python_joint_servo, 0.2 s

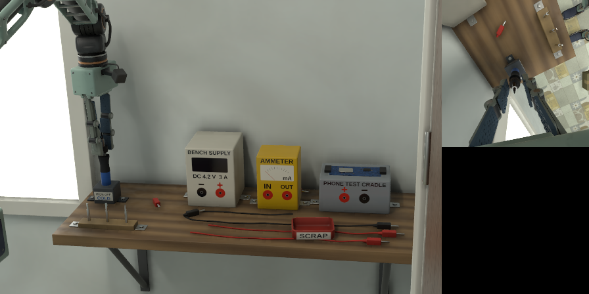R joints 11 58 26 63 -25 63 -67, 671 18 141, 1 -1 -100, -99 14 -1, 30. Torso joints 412. Base. Camera -754 -712 664, 90 28 -33, 29 -96 -4
arm.servo_j([0.200, 1.017, 0.457, 1.108, -0.445, 1.097, -1.173])
arm.gripper.move(0.030)
torso.move(0.412)
base.move(0.000, 0.000, 0.000)

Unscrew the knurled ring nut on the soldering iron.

arm.servo_j([0.155, 1.001, 0.361, 1.106, -0.350, 1.080, -0.760])
